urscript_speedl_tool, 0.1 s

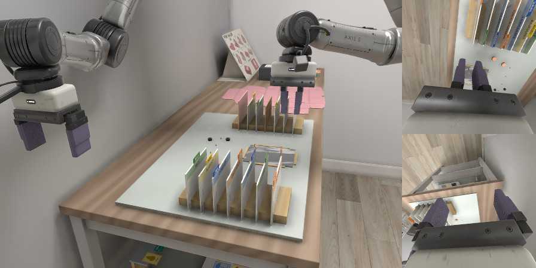R -269 219 492, 0 100 0, -94 0 34, 94. L 194 241 671, -9 96 -26, -94 0 34, 18. Base. Camera 1224, -2 40 92, 100 6 0

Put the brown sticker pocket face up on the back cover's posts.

speedl(in_tool([0.000, 0.000, 0.000, 0.00, 0.00, 0.00]), a=5) # right
rq_move(0) # right
speedl(in_tool([-0.224, 0.058, -0.043, 0.00, 0.12, -0.01]), a=5) # left
rq_move(207) # left
set_base([0.000, 0.000, 0.00])
